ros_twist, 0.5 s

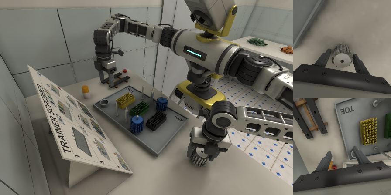R 419 -250 112, 0 0 -100, -19 98 0, 68. L 309 267 36, 0 0 -100, -68 73 0, 68. Base. Camera 664 355 511, -51 -60 -61, -79 61 7

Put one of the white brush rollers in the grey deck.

right_twist: {linear: {x: 0.000, y: 0.000, z: 0.000}, angular: {x: 0.00, y: 0.00, z: 0.00}}
right_gripper: {position: 0.068}
left_twist: {linear: {x: 0.001, y: -0.001, z: 0.014}, angular: {x: 0.00, y: 0.00, z: 0.00}}
left_gripper: {position: 0.042}
cmd_vel: {linear: {x: 0.000, y: 0.000}, angular: {z: 0.000}}
